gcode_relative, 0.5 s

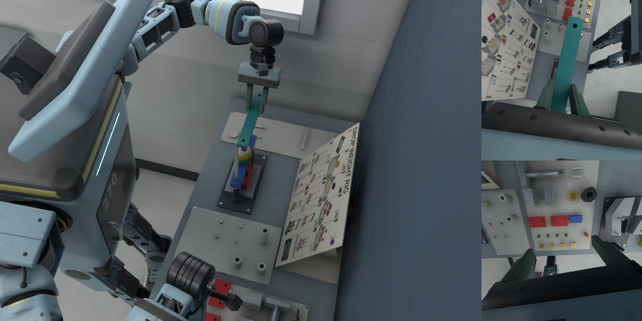R 321 -260 254, 0 0 -100, 0 -100 0, 110. L 404 285 342, -8 -46 -89, -98 18 0, 29. Base. Camera 432 -503 1182, -5 58 -81, 100 9 1

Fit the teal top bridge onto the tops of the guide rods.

T2 G91 G1 X-12.1 Y2.8 Z-0.8 A-0.4 B0.4 C0.0 S18.0
